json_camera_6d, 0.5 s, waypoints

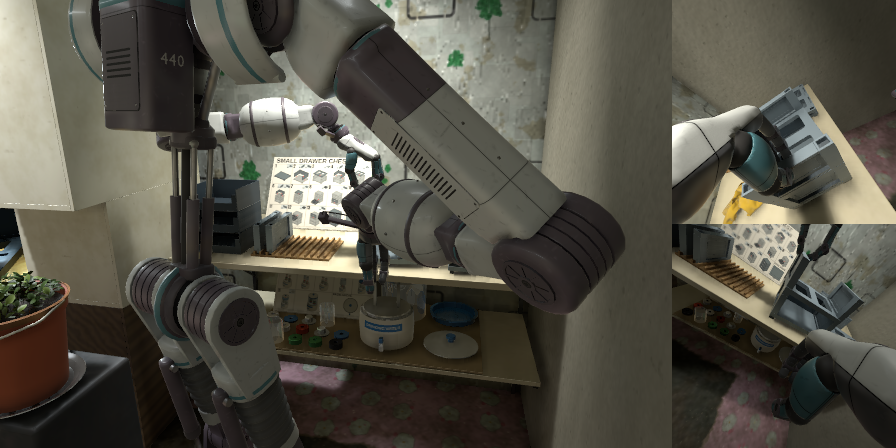R 90 138 1118, 3 96 27, 33 -26 91, 38, tips 21 29 153, 30 87 154, 6 88 155. L 87 -112 1429, 4 96 28, -99 0 12, 15, tips 21 -40 153, 30 -75 154, 5 -76 154. Base. Camera 1253, -3 -96 -27
{"right": {"position": [0.090, 0.138, 1.118], "rotation": [-0.943, -0.059, 0.328, 0.332, -0.264, 0.905], "gripper": 0.038, "thumb": [0.021, 0.029, 0.153], "index": [0.030, 0.087, 0.154], "middle": [0.006, 0.088, 0.155]}, "left": {"position": [0.087, -0.112, 1.429], "rotation": [-0.117, 0.280, -0.953, -0.993, 0.002, 0.122], "gripper": 0.015, "thumb": [0.021, -0.040, 0.153], "index": [0.030, -0.075, 0.154], "middle": [0.005, -0.076, 0.154]}, "base": [0.000, 0.000, 0.000]}

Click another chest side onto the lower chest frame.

{"right": {"position": [0.091, 0.138, 1.118], "rotation": [-0.943, -0.059, 0.329, 0.332, -0.265, 0.905], "gripper": 0.037, "thumb": [0.021, 0.029, 0.154], "index": [0.030, 0.088, 0.154], "middle": [0.006, 0.088, 0.155]}, "left": {"position": [0.087, -0.104, 1.432], "rotation": [-0.116, 0.286, -0.951, -0.993, -0.002, 0.121], "gripper": 0.001, "thumb": [0.023, -0.061, 0.146], "index": [0.030, -0.062, 0.150], "middle": [0.006, -0.067, 0.151]}, "base": [0.000, 0.000, 0.000]}
